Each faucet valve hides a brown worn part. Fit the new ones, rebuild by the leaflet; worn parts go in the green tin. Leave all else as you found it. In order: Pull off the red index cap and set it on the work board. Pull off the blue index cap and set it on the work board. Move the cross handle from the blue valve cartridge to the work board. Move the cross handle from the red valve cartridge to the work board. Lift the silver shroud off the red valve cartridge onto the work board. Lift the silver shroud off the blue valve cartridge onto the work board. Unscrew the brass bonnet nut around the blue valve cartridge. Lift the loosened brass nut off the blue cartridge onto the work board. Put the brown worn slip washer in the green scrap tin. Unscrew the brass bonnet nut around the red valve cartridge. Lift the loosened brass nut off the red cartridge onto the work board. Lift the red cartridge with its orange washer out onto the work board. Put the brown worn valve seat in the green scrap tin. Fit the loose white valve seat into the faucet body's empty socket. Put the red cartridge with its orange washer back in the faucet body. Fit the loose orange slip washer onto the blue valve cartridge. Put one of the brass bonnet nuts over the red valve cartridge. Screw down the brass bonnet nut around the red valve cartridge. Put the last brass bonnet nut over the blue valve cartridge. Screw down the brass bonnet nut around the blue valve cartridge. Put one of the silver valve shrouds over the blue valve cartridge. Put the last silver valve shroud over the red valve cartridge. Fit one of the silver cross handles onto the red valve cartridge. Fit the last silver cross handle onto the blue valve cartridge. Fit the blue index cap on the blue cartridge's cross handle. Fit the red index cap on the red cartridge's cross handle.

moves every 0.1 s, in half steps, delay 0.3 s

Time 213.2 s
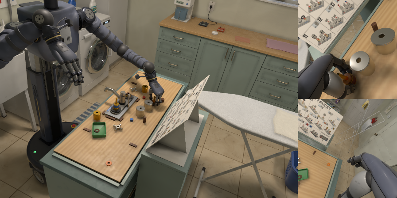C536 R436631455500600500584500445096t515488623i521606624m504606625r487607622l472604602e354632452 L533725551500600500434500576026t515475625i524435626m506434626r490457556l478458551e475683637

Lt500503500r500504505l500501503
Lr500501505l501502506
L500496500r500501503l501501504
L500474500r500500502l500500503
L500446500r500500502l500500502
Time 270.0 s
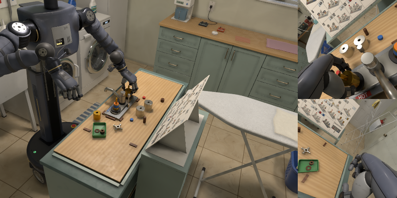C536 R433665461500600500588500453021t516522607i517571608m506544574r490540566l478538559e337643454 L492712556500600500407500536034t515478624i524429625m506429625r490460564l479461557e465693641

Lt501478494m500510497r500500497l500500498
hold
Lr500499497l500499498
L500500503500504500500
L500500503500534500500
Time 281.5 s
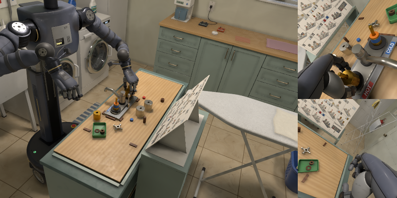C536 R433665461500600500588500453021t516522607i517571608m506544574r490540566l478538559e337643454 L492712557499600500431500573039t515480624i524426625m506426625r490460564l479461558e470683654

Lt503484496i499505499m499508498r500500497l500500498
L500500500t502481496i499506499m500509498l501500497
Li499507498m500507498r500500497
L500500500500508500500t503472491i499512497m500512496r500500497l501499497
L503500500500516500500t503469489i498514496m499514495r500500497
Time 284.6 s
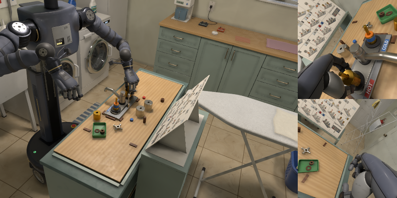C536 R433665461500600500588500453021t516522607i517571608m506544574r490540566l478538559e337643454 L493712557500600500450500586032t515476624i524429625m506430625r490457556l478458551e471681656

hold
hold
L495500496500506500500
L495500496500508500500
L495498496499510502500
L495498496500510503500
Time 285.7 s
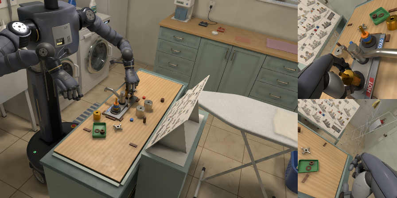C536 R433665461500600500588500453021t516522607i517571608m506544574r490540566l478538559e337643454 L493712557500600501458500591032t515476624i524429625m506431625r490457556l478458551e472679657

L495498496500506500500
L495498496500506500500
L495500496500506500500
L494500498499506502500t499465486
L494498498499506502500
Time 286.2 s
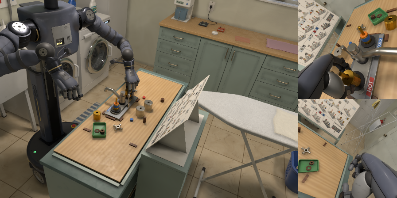C536 R433665461500600500588500453021t516522607i517571608m506544574r490540566l478538559e337643454 L493712557500600500460500592032t515476624i524428625m506431625r490457556l478458551e473679657

L495500496502506501500
L495500496502506501500
hold
hold
L492500497500506500500
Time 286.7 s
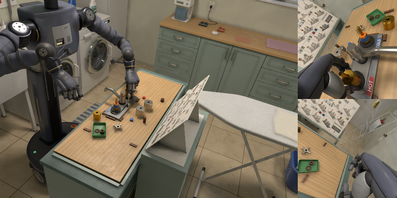C536 R433665461500600500588500453021t516522607i517571608m506544574r490540566l478538559e337643454 L493712557500600501463500593031t515476624i524428625m506431625r490457556l478458551e473679657

hold
L494500498500506500500
L494498498500508500500
hold
L492500497499508502500
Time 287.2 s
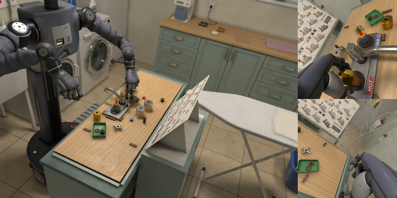C536 R433665461500600500588500453021t516522607i517571608m506544574r490540566l478538559e337643454 L493712557500600500465500594031t515476624i524428625m506431625r490457556l478458551e473678657

hold
L492500497502506501500
L492500497502506501500
hold
hold
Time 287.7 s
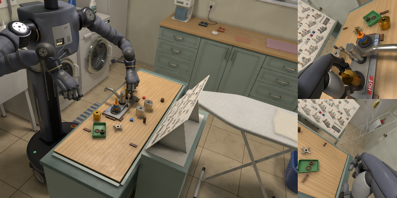C536 R433665461500600500588500453021t516522607i517571608m506544574r490540566l478538559e337643454 L493712557500600500468500595031t515476624i524428625m506431625r490457556l478458551e473678658

L492500497500504500500
L492500497500506500500
L492500497500508500500
L492500497499508502500
L492500497500508503500
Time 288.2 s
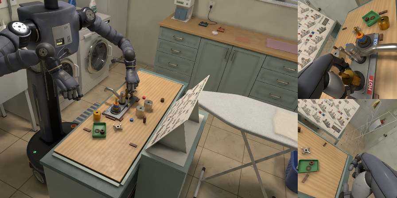C536 R433665461500600500588500453021t516522607i517571608m506544574r490540566l478538559e337643454 L493712557501600500470500595031t515476624i524428625m506431625r490457556l478458551e473678658

L492500497502508501500
L492500497500508500500
hold
hold
L492500497502506501500
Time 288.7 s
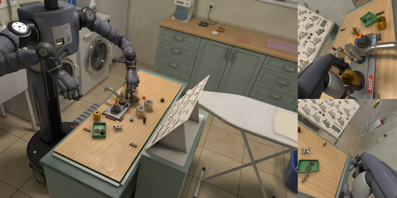C536 R433665461500600500588500453021t516522607i517571608m506544574r490540566l478538559e337643454 L493712557500600500474500597031t515476624i524428625m506431625r490457556l478458551e474677658

Lt498465487i498519495
hold
hold
hold
Lt498466487m501512496
hold
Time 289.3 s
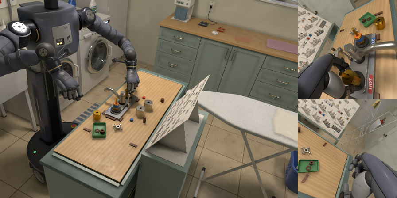C536 R433665461500600500588500453021t516522607i517571608m506544574r490540566l478538559e337643454 L493712557500600500476500597031t515476624i524428625m506431625r490457556l478458551e474677658

hold
hold
L492500497500506500500
hold
Lt498467488i498518495m500511496
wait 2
L492500497499506502500
hold
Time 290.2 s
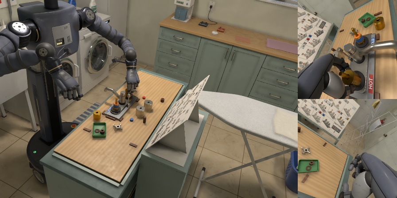C536 R433665461500600500588500453021t516522607i517571608m506544574r490540566l478538559e337643454 L493712557501600500477500597032t514476624i523428625m506431625r490457556l478458551e474677658

hold
L492500497502504501500
hold
hold
L492500497500504500500
L492500497500506500500
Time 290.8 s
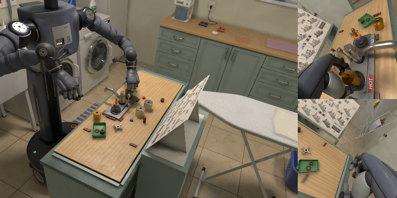C536 R433665461500600500588500453021t516522607i517571608m506544574r490540566l478538559e337643454 L493712557500600500478500598032t514476624i523428625m506431625r490457556l478458551e474677658

L492500497500508500500
hold
L492500497499508502500
hold
L492500497502506501500
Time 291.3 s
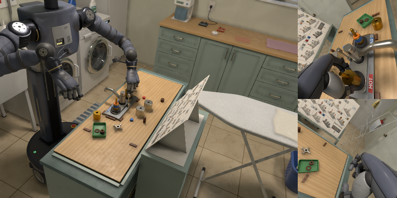C536 R433665461500600500588500453021t516522607i517571608m506544574r490540566l478538559e337643454 L493712557501600500480500598032t514476624i523428625m506431625r490457556l478458551e474677658

L492500497502508501500t498466487i499519495m500512496
hold
hold
hold
L491500498500506500500
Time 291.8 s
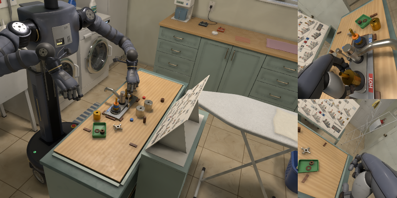C536 R433665461500600500588500453021t516522607i517571608m506544574r490540566l478538559e337643454 L493712557500600500483500599032t514476624i523428625m506431625r490457556l478458551e475676657

L491500498500508500500
L491500498499508502500
L491500498500508503500
L491500498502508501500
L491500498500508500500t498467488i498519495m500511496
L491500498500508500500
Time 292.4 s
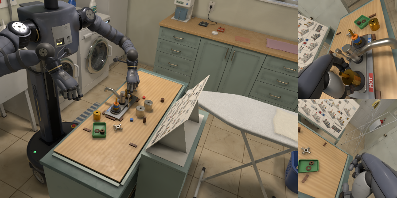C536 R433665461500600500588500453021t516522607i517571608m506544574r490540566l478538559e337643454 L493712557500600500485500599032t514476624i524428625m506431625r490457556l478458551e475676658

hold
hold
hold
L491500498502506501500
hold
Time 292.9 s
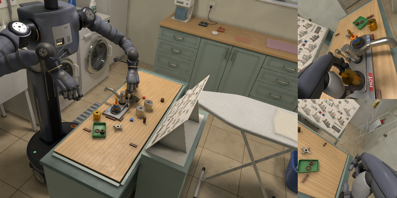C536 R433665461500600500588500453021t516522607i517571608m506544574r490540566l478538559e337643454 L493712557501600500488500599032t514476624i523428625m506431625r490457556l478458551e475676658

hold
hold
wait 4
L491500498499506502500
hold
hold
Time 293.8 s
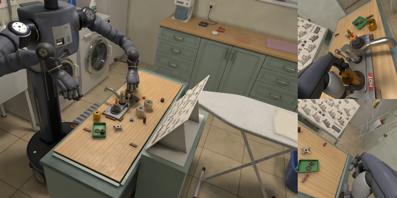C536 R433665461500600500588500453021t516522607i517571608m506544574r490540566l478538559e337643454 L493712557500600500489500599032t514476624i523428625m506431625r490457556l478458551e475676657

hold
hold
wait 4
L491500498502506501500
hold
hold
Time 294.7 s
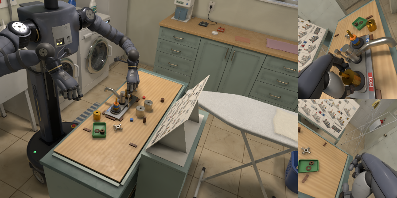C536 R433665461500600500588500453021t516522607i517571608m506544574r490540566l478538559e337643454 L493712557500600500490500600032t514476624i523428625m506431625r490457556l478458551e475676658

hold
hold
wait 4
L491500498500506500500
hold
hold
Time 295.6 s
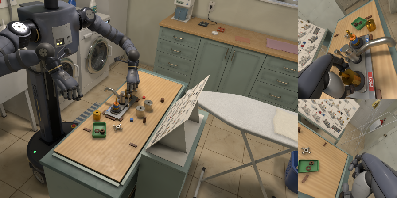C536 R433665461500600500588500453021t516522607i517571608m506544574r490540566l478538559e337643454 L493712557500600500491500600032t514476624i523428625m506431625r490457556l478458551e475675657

hold
hold
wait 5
L491500498502506501500
hold
hold
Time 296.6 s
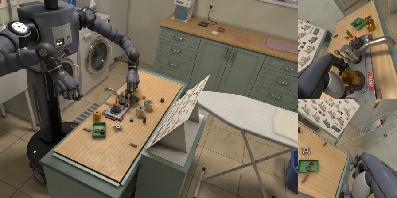C536 R433665461500600500588500453021t516522607i517571608m506544574r490540566l478538559e337643454 L493712557500600500492500600032t514476624i523428625m506431625r490457556l478458551e475675657

hold
hold
hold
L491500498500506500500
hold
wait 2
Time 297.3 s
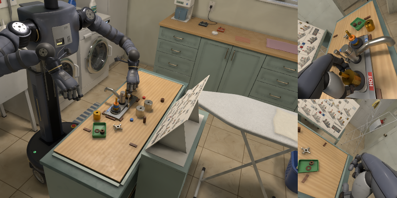C536 R433665461500600500588500453021t516522607i517571608m506544574r490540566l478538559e337643454 L493712557501600500494500600032t514476624i523428625m506431625r490457556l478458551e475675657

L491500498500506503500
L491500498500508503500
L491500498500508500500
L491500498500508500500
L491500498502508501500
L491500498502508501500t497467488i499520494
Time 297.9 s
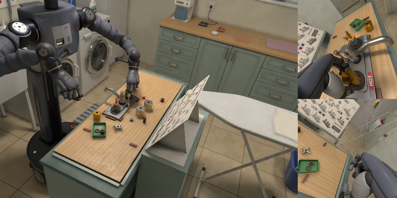C536 R433665461500600500588500453021t516522607i517571608m506544574r490540566l478538559e337643454 L493712557500600500496500600032t515476624i523428625m506431625r490457556l478458551e476675657

L491500498500508500500
hold
L491500498500506503500
hold
hold
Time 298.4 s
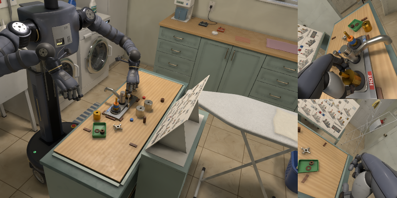C536 R433665461500600500588500453021t516522607i517571608m506544574r490540566l478538559e337643454 L493712557501600500499500600032t515476624i523428625m506432625r490457556l478458551e476675657

Lt497474492i499515496m500508497
Lt498491498i500505499m500503499
Lt500501500i500499500m500499500
L493500499t500502500i500498500m500498500
Lt500502500i500497500m500497500
Lt501503500i500496500m500496500
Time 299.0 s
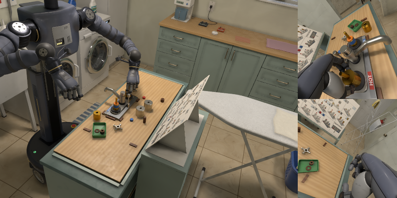C536 R433665461500600500588500453021t516522607i517571608m506544574r490540566l478538559e337643454 L493712557500600500500500600033t515477624i523427625m505431625r490457556l478458551e476675657

Lt501509500i500493500m501491500r500502504l500501504
Lt500507500i500496500l500501503
Lt500504500i500499500m501496500r500502507l501502506
Lr500500504l500500503
Lt500499500r500500504l500500503
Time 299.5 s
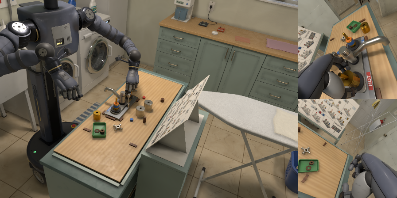C536 R433665461500600500588500453021t516522607i517571608m506544574r490540566l478538559e337643454 L492712557499600500502500600048t515485625i523421625m506423625r490458558l478459553e476675657

Lr500500502l500500502
Lr500500502
Lr500500502
Ll501500501
L500494500t500501500i501499500m500499500r500501501
L500472500
L500448500l500501501
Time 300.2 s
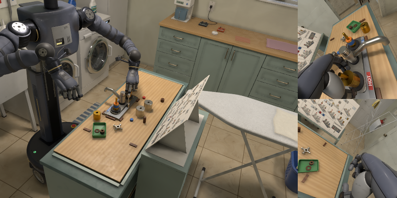C536 R433665461500600500588500453021t516522607i517571608m506544574r490540566l478538559e337643454 L492712557499600500502500600050t515486624i523421625m507421625r490459565l478460558e476675657

L498432499501496498500
L495428494500490500500
L481440475500482500500
L464458455500474500500
L447476434500470500500
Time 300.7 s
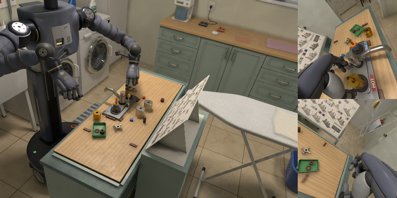C536 R433665461500600500588500453021t516522607i517571608m506544574r490540566l478538559e337643454 L492699556500600500498500600052t515487624i524420625m507420625r490460566l479461560e479671655

L437490421500470500500
L431500416500474500500
L431506416500476500500
L432512417500476500500
L432518417500476500500
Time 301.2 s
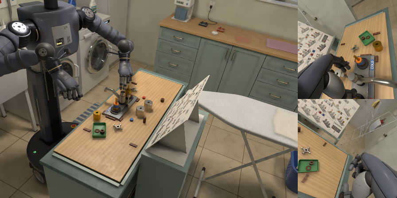C536 R433665461500600500588500453021t516522607i517571608m506544574r490540566l478538559e337643454 L480693541500600500476500597052t515487624i524420625m507420625r490460566l479461560e481674641

L432524417500476500500
L434530419500474497500
L439540425500472497500
L446548436500470500500
L463554459500474500500
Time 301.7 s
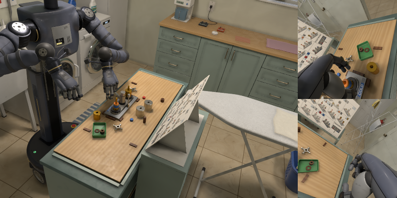C536 R433665461500600500588500453021t516522607i517571608m506544574r490540566l478538559e337643454 L460698517500600501452499588052t515487624i524420625m507420625r490460566l479461560e473683608

L482554481498482499500
L495534494498490499500
L500512500
hold
hold
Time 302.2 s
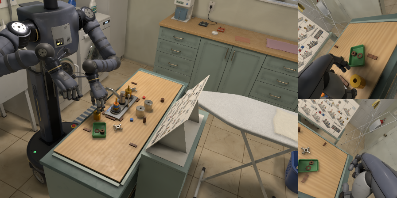C536 R433665460500600500588500453021t516522607i517571608m506544574r490540566l478538559e337643454 L452711507500600500436500577052t515487624i524420625m507420625r490460566l479461560e462688598

L500520500
L502540501
L502548501
L502540501t500496500i500504500m500504500
L500530500t500488500i500512500m500512500
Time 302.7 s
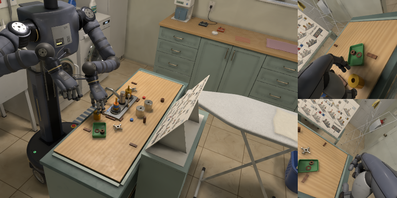C536 R433665460500600500588500453021t516522607i517571608m506544574r490540566l478538559e337643454 L452715507500600501436500577052t515487624i524420625m507420625r490460566l479461560e462690599

L500520500t500488500i500512500m500512500
L500510500t500489500i500507500m500510500
L500506500t500496499i499501499m500500499l500500499
Lt501487497i499504499m499503498r500500497l501500498e506498502
Lt502479494i498508498m499507497l501500497
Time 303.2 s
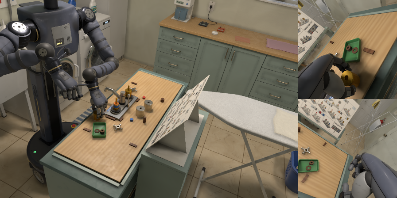C536 R433665460500600500588500453021t516522607i517571608m506544574r490540566l478538559e337643454 L452722507500600500436500577035t515479625i524429626m507429626r490460566l479461560e460692601

Lm500509497r500500497
Lt501479494i499512497m500511497r500500497l501500497
L503498500r500500497
L503482500r500500497l501499498
L502460501i498511498r500500497l500500498
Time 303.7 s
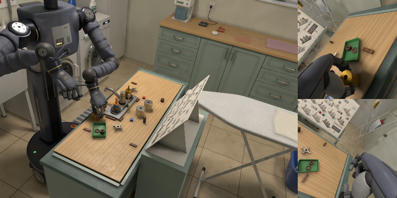C536 R433665461500600500588500453021t516522607i517571608m506544574r490540566l478538559e337643454 L452722507500600500436500577033t515477624i523429625m506428625r490460563l479461557e461691601

L508434506499498502500
L519416512m500511497r500499497l500500498
L535412520500496500500
L546416528500496500500e538466504
L559426535500494500500r499499499l500499499e552454518
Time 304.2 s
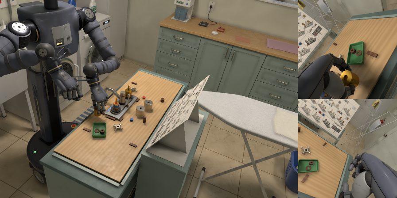C536 R433665460500600500588500453021t516522607i517571608m506544574r490540566l478538559e337643454 L454712508500600500435500576033t515477624i524430625m506429625r490460559l479461553e462689600

L565434540e559448528
L568448543500496500500e549458535
L565466540500494500500r500498499l500499499e532476537
L548492530502494501500
L529512518502496501500
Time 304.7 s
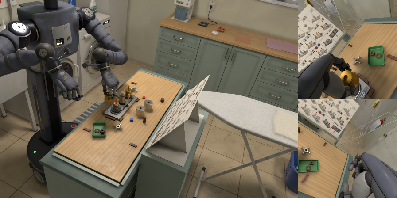C536 R433665460500600500588500453021t516522607i517571608m506544574r490540566l478538559e337643454 L470691517500600500432500573033t514477624i524430625m507429625r490459557l479460551e476678605

L514514508
L503506502
L500500500500500497500
hold
hold
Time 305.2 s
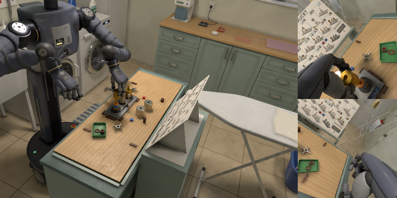C536 R433665460500600500588500453021t516522607i517571608m506544574r490540566l478538559e337643454 L477692522499600500430499571033t514477624i524430625m507429625r490457556l478459551e478677611

L497502500
L496506499
L496514499
L499524502
L499542502
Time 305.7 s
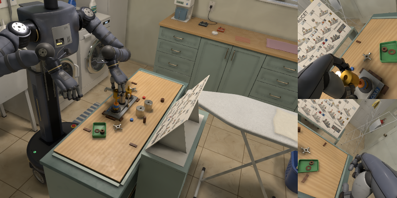C536 R433665461500600500588500453021t516522607i517571608m506544574r490540566l478538559e337643454 L477693521500600500430500571033t514477624i524430625m507429625r490457556l478459551e478678611

L499556502
L500562500
L500560500
L499546502
L499530502
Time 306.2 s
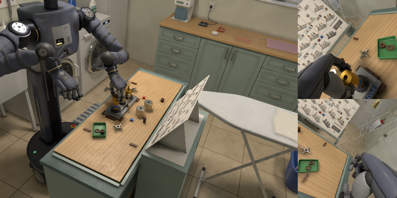C536 R433665461500600500588500453021t516522607i517571608m506544574r490540566l478538559e337643454 L477704522500600500430500571033t514477624i524430625m507429625r490457556l478459551e475682614

L500514500
Lt502480495m499512496l500499500
hold
hold
L503504502502516501500
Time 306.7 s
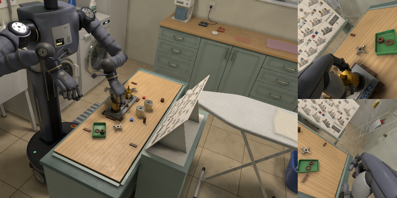C536 R433665461500600500588500453021t516522607i517571608m506544574r490540566l478538559e337643454 L477711521500600500430501571033t514477624i524430626m506428625r490457556l478458551e473685616

L505504504502534501500e519482527
L505504504500560500500
L503506502500582500500
L503506502500594500500
L503504502499596502500
L503504502500596503500
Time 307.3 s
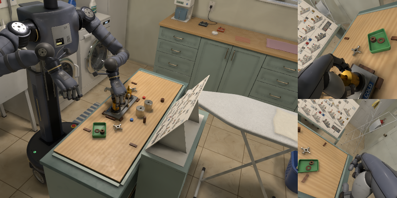C536 R433665460500600500588500453021t516522607i517571608m506544574r490540566l478538559e337643454 L477711521500600500449500586033t516477624i524430626m506429625r490457556l478458551e476682620

L503504500500596500500
L503504500500596500500
L503504500499596502500t498479494
L503504500499596502500
L503504500499590502500t498484497i499508498m500508498
